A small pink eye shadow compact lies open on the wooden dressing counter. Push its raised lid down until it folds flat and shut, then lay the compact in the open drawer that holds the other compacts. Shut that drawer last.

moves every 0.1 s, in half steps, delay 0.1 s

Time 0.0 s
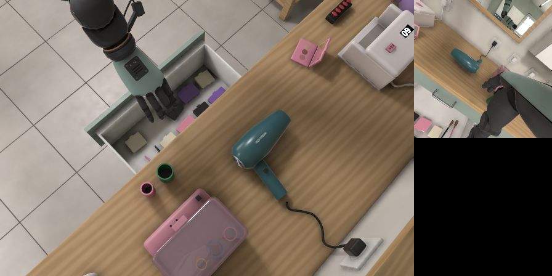C574 R475691331500600500571500429096t515488623i526605624m505606625r484606622l460602603e478629410

hold
R510500503
R528500507497500498500
R553500513496498495500
R574500519495498494500
R588502523492498491500
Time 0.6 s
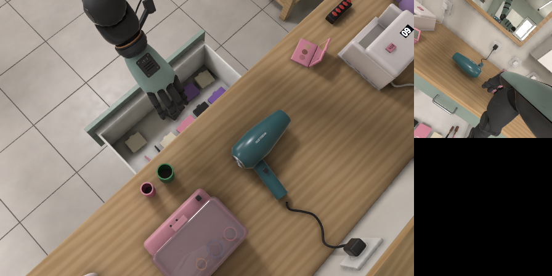C574 R486691334503600497571496430096t515488623i526605624m505606625r484606622l460602603e484632416

R596502527492498491500
R596502527492496491500
R596506529490496490500
R594508533490498490500
R594510535492498491500
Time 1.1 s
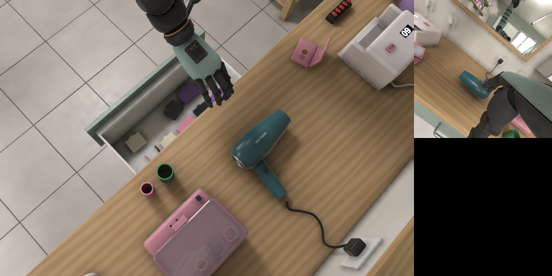C574 R513693342512599490572484433096t515488623i526605624m505606625r484606622l460602603e497634432

R593510534490498490500
R593512537490498490500
R590516540490496490500
R589518542490492490500
R588520543490488490500
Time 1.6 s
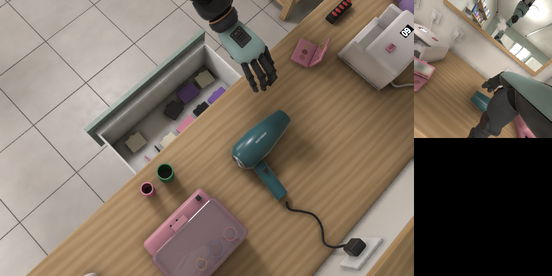C574 R539696352521596482573472438096t515488623i526605624m505606625r484606622l460602603e499633448

R588520546493488489500
R584522548493488489500
R583526550491488488500
R583528550491488488500
R583528552493486489500
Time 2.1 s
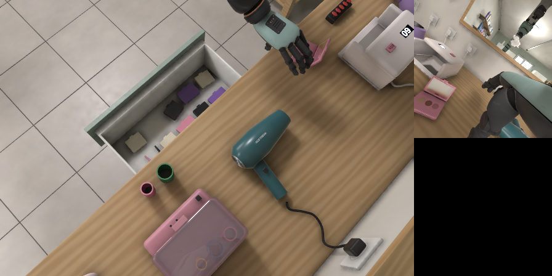C574 R563703365533592479577461449096t515488623i526605624m505606625r484606622l460602603e492632452

R578530553493486489500
R575530551493488489500
R561526542495490491500
R544518532496494492500
R524510518498496496500
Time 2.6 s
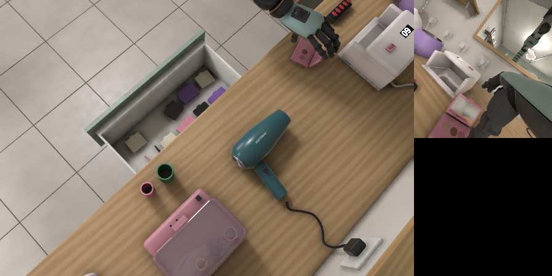C574 R582710378542588477578452459096t515488623i526605624m505606625r484606622l460602603e488633444

R509504507
hold
hold
R500502500
R499512502
R498524503
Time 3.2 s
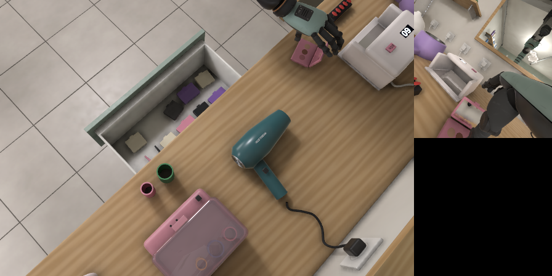C574 R583711379543587478578452460096t515488623i526605624m505606625r484606622l460602603e488633443

R498534503
R499540502
R500536500
R500528500
R500514500
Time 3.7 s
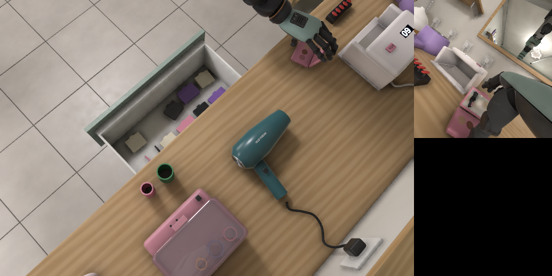C574 R583720379543587478578451460096t515488623i526605624m505606625r484606622l460602603e493634438

R499504502
hold
hold
R493500502496498495500t500502501i500499501m500498500r500498500l500499501
R488500506494498488500t500505501i500495501m500495500r500495500l501496502
R484502508494500485500t500508501i499492501m500492500r501492500l501494503
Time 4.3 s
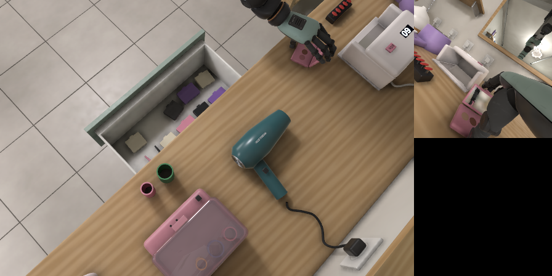C574 R581721380546586477577449462096t515489624i526604625m505605625r484605622l460601604e493634438

R487504507493500487500t500510501i499493500m500490500r501491500l501493503
R488508506494500488500t500511500i501506498m500489500r501490500l501494503
R491508505496500492500t500501500m500495500r500495500l501494502
Rt500496500m500495500r500495500l501495502
R499504502500500497500t500504500i500494501m500499500l501498501
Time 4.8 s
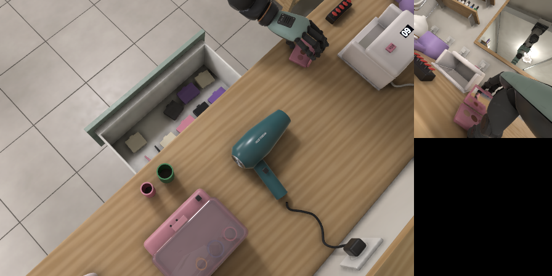C574 R578721381554580473571440464081t515502625i526603625m505592625r485592622l463591608e495634437

R499504502t500508500i499492501m500499500
hold
R504500498498500499500t500505500i500497500m500499500
R499500502500500503500i500498500m500498500
R485502509507500513500t500498500i500499500m500501500r500502500l500502499
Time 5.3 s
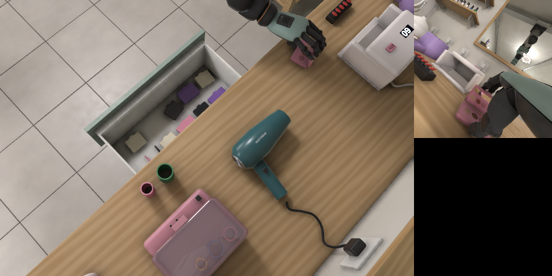C574 R578722381554580473571439464068t515509625i525595626m505590625r485590622l463590609e495634436

R473504515513500525500t500490500i500502500m500506500r499506500l499505498
R471504515515500532500t500486500i500504500m500509500r499508500l499507497
R476504512515500532500
R480506510517500534500t500492499r500503500
R487504507517500534500
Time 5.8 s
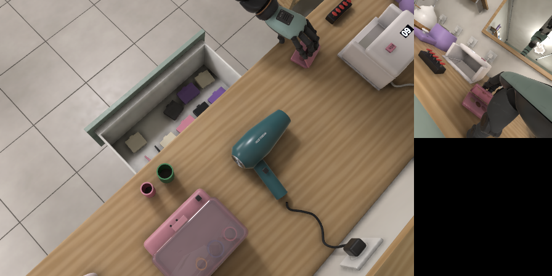C574 R571724385531594484584465458087t515497625i525598626m505598625r485598622l462594607e487633447

R493502502515500532500t500499500
R496504502515500532500
R500504500513500525500
R501504498509500517500
hold
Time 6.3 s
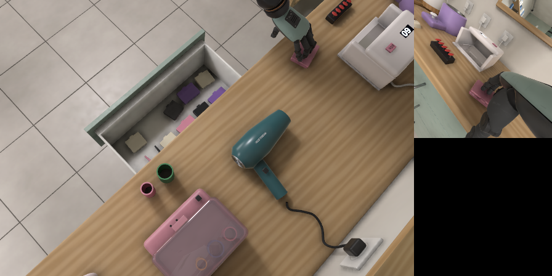C574 R569725386506600497589494455089t515495625i525598626m505599625r485598622l462594607e487633444

R498502503502500504500
R502490501500500500500
R514478498500500497500
R539484492505500494500
R559498490509500489500
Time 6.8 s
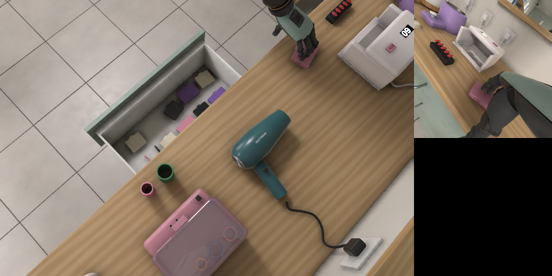C574 R570722386503600499589496455089t515495625i525598626m505599625r485598622l462595607e487633443

R555504487507500491500
R538506494505500494500
R520502498504500495500
hold
hold
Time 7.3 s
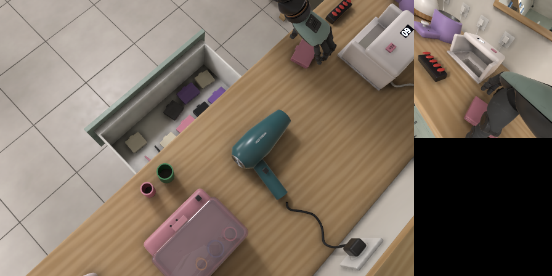C574 R582722384510599505589493454089t515495625i525598626m505599625r485598622l462595607e494634436

hold
R502508497500506500500t500501500m500498500r500498500l501497501
R504516495500512500500t500504500i500496500m500494500r500495500l501494502
R504524495500510500500t500508500i499492500m500491500r501492500l502493502
R501528498t500510499i499490499m500490500r501490500l501493500
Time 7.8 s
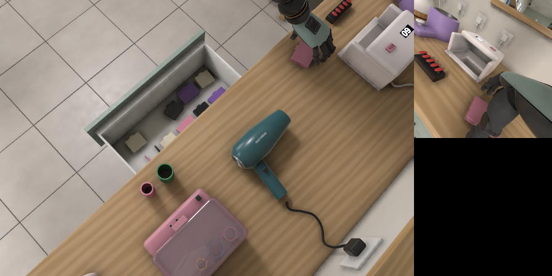C574 R582725384511599504586493450082t515498625i525595626m505595625r485595622l464587610e496634435

R500520500t500510499i499491499m500490500r501490500l500498499
Rt500509500i499491500m500490500r501490500
Rt500507500i500495500m500495500r500495500l500498500
R500504500t500507500i500495500m500496500r500496500
R501504498498500499500
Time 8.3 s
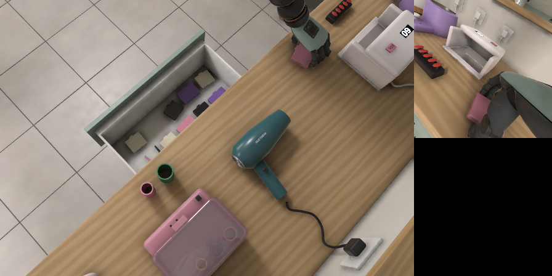C574 R582728384510599505586494449062t515504624i524582625m505581625r486581622l465582610e497634434

Rt500508501l500499500
hold
hold
Rt500506500
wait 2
R500504500t500507500
R498494499
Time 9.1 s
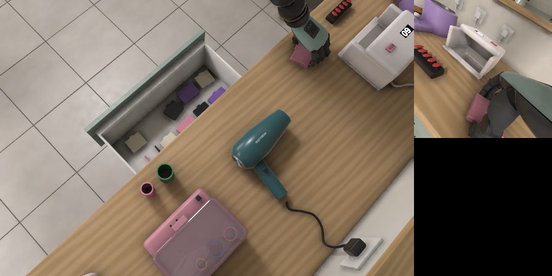C574 R583728384509599505586494449059t515505624i523579625m505579625r486579622l465580610e497634434

R497478498
R486466495497504498500t500502500r500499500l500499500
R471464488497512498500t500506500i500497500m500498500r500496500l501496500
R452472480496522495500t500511499i500494499m500496499r501494500l501495500
R437480471493530492500t500513499i499493499r500498500
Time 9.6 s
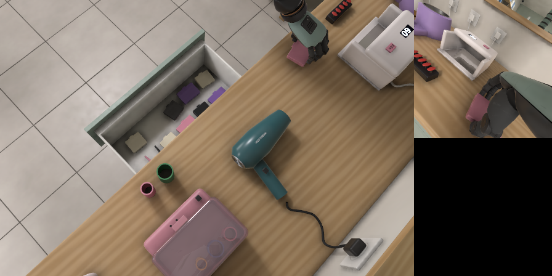C574 R577720380513599501580490441053t515511624i523578625m505579625r486578622l466576610e490634440

R422490467493532492500r500498499
R419490465493534492500t500513499m500496500l500498500
R419490465492534494500t500512499i500495500
R415494466492534494500t500510499r500499500
R415496466495534496500t500509499i500496500m500498499
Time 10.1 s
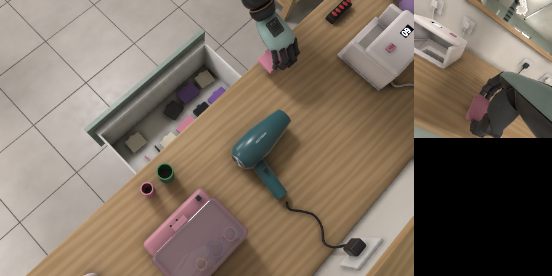C574 R557717371518598491559482422052t515511624i523578625m505578626r486578622l466574610e484632450

R422498470498536499500t500507500i500497500
R427500471500536500500t500505500i500498500r500499500
R421502471500534500500m500498500
R419502470499534502500t501506500
R419502470500536503500t501507500i500497500
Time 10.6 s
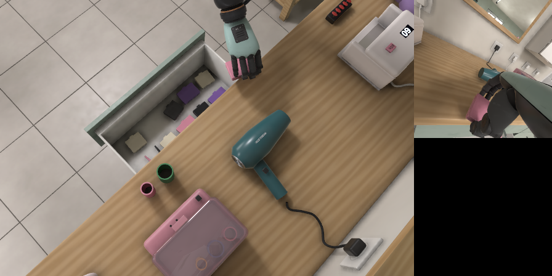C574 R534717363515598484530480407053t515511624i523578625m505579625r486579622l466573610e485630459

R418504472502536501500t501508500
R420506473500536500500
R422512477500536500500t500507499
R423518478502534501500
R422524483503534502500t500506499
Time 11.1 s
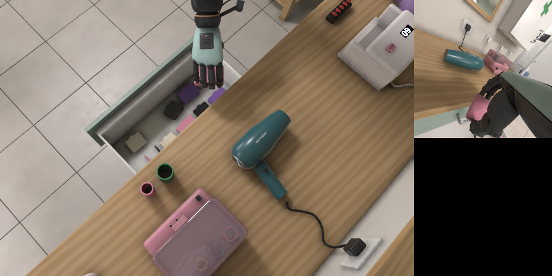C574 R509720355509598481493482402053t516511624i523579626m505579626r486579622l466573610e492630460

R422530483504536501500t500505500
R423536488504536498500
R425542489504534498500t500504500i500498499
R425548495506534499500i500498500
R427548493506534499500t500506500i500498500
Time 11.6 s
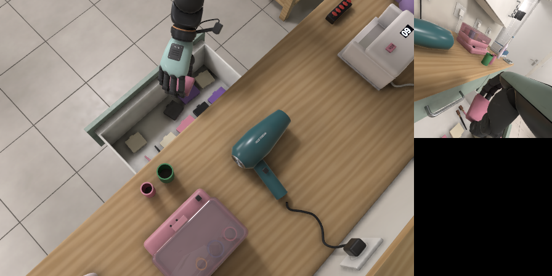C574 R488731351504599483461486409053t515510624i523578625m505578626r486579622l466573610e497633450

R431548497506536499500t500507500i500497500
R437546496506536499500t500508500
R445546493506532499500t500507500
R448550485506526499500
R458548482504520498500t500506500
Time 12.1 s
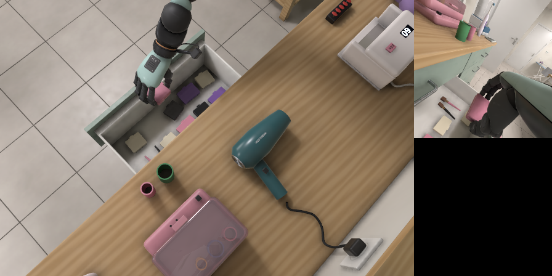C574 R471745350501599487435491425053t515511625i523578626m505578626r486579622l466573610e497634430

R471540482504514498500
R485526491503508500500
R494510495
Rt500507499
hold
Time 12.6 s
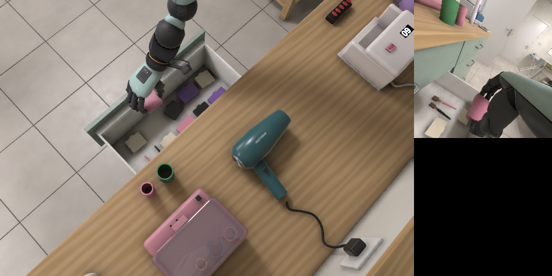C574 R466751347502599489429493430053t515511625i523578625m505578626r486579622l466573610e495633416

hold
R502502501
R502508501t500506500e500508500
R501516498t500505500i500498500e500518503
R500524500e500526503
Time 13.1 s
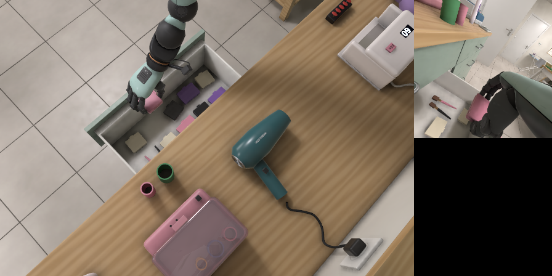C574 R467752347501599489429493430053t515511624i523578625m505578626r486579622l466573610e495633415

R500532500e500534503
R500540500e500538497
R500546500e498538486
R500552500e494532462
R498546499e497534478
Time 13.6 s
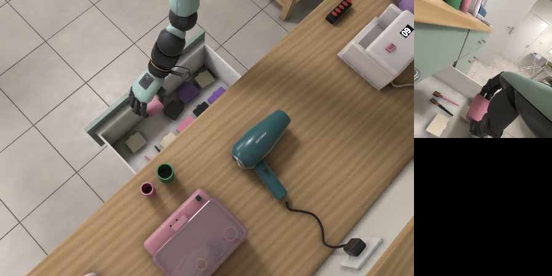C574 R467765348501599489429493429053t515511624i523579626m505578626r486579622l466573610e495644411

R500538497e500540500
R500540503e502540504
R501540498e500540500
R500540497e500540497
R500542500e499538492
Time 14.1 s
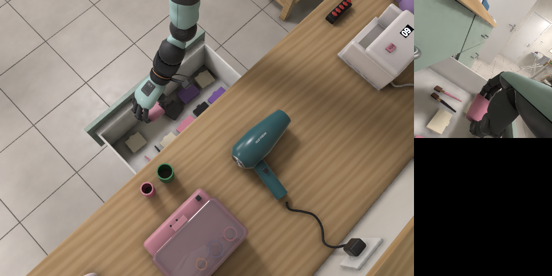C574 R467776347501599489429493430053t515511624i523579626m505578626r486579622l466573610e494655410

R500540500e500540500
R500538500e501544511
R500540503e501542506
R500540500e500540500
R500540497e499538492
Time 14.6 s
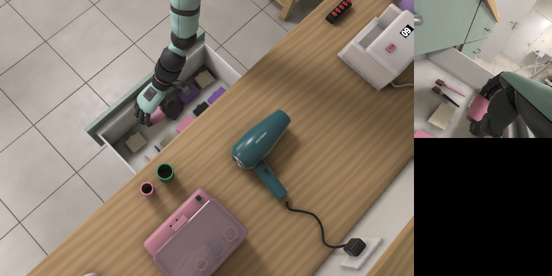C574 R467786347501599489429493430053t515511624i523579626m505578626r486579622l466573610e495664411

R500540500e500538497
R500538500e501542508
R499540502e500540503
R500538500e500540503
R501538496e501538498
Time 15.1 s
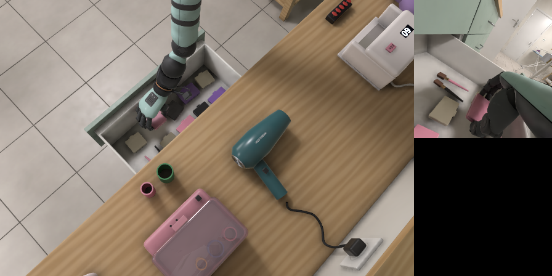C574 R466798347501599489429493430053t515511624i523579626m505578626r486579622l466573610e494677411

R500542503e500540497
R498540499e500540500
R500538500e502542507
R502540501e500540503
R500540500e500540500
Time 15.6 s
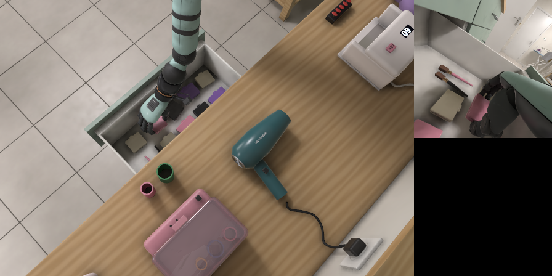C574 R467809348501599489429493430053t515511624i523579626m505578626r486579622l466573610e495688411

R500538497e500540500
R500538500e500540503
R499538502e500540503
R500536500e501542511
R500528500e505546532
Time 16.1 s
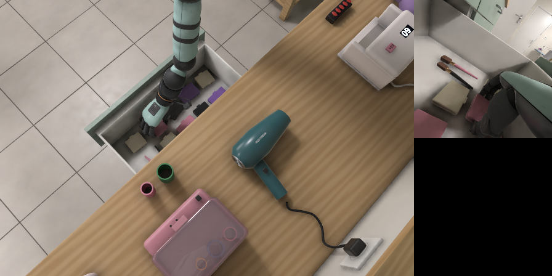C574 R466820347501599489429493430053t515511624i523579626m505578626r486579622l466573610e495700412

R502522501e504538531
R500514503e501520511
hold
Rt501507500i500497500
hold
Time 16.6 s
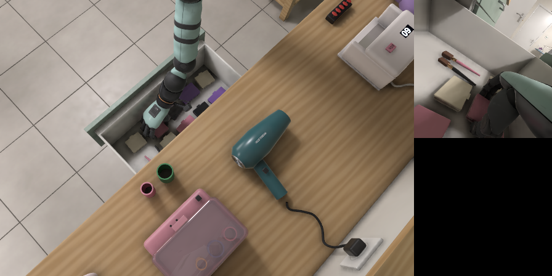C574 R467823347502599489429493429053t515510624i523578626m505578625r486578622l466573610e495705417

hold
R500502500t501505500i500498500m500499500
R500500500t500501500i500499500
Rt500499500i500501500m500501500r500501500
R500500500l500501500
R500498500t500499500i500501500m500502500r500502500l500502500
R500494500t500499500i500502500r500502500
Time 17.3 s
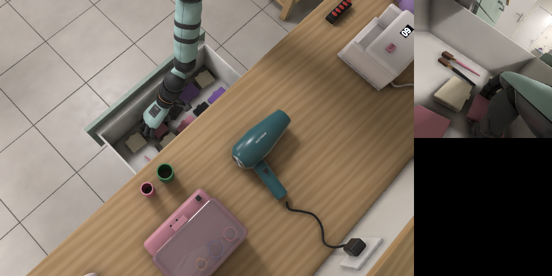C574 R467822347501599489429493430056t515509624i523579626m505579625r486579622l466574610e495705417

R500480500t500496500i500504500m500504500r500504500l499504500
R500462503t500494500i501509500m500508500r499508500l498510500
R500444503t500496500l498510500
R500430500t500499500l499506500
R499414494500498503500t500502500i500501500
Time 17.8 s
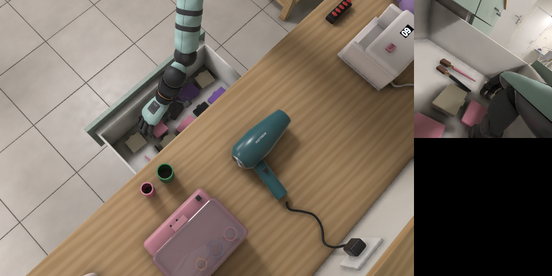C574 R467810347501599489429493430069t515504624i524588626m505588625r486588622l464586610e497707433

R498404493501496508500l500502500
R496398492501494508500l499502499
R495398494501494508500
R480402502500494510500l500501500
R465410513500494510500l500499501
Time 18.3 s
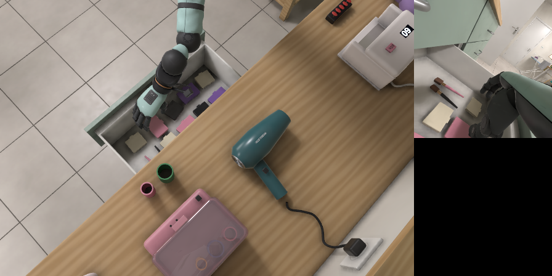C574 R464782346494599490434488426068t515505624i524588626m505588625r486588622l463588609e498705448

R448436528498496509500l500500501
R436464536494496508500
R434480540492496507500
R438488540494496505500
R441492537495496504500
